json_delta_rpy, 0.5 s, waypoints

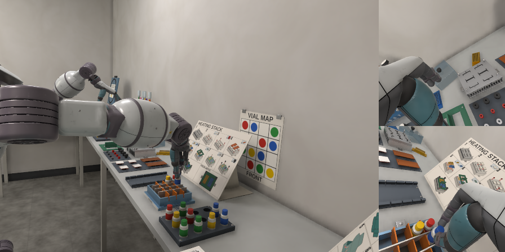R 788 -430 101, 5 9 -100, 77 64 9, 4, tips 21 40 153, 24 73 155, 9 55 78. L 715 338 288, 0 0 -100, -100 0 0, 119, tips 22 14 152, 30 -130 154, 6 -130 154. Base. Camera 268 -1270 458, 55 82 -16, 84 -55 5

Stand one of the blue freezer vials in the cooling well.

{"right": {"position": {"x": 0.3, "y": -0.1, "z": -17.9}, "rotation": {"roll": 0.0, "pitch": -0.1, "yaw": 0.0}, "grip": 0.00, "thumb": {"thumb_x": 0.0, "thumb_y": 3.0, "thumb_z": -1.0}, "index": {"index_x": 0.0, "index_y": -2.0, "index_z": -1.0}, "middle": {"middle_x": 0.0, "middle_y": 0.0, "middle_z": -0.1}}, "left": {"position": {"x": 0.0, "y": 0.2, "z": -0.3}}, "base": {"forward": -0.1, "left": -0.1, "turn_left": 0.0}}
